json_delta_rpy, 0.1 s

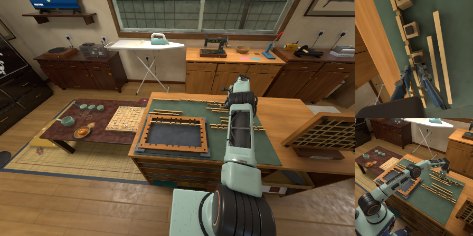R 786 -202 38, 31 0 -95, -95 0 -31, 20. Base. Head 5 48. Camera -1 142 695, 67 6 -74, 9 -100 0

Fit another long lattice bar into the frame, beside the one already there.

{}
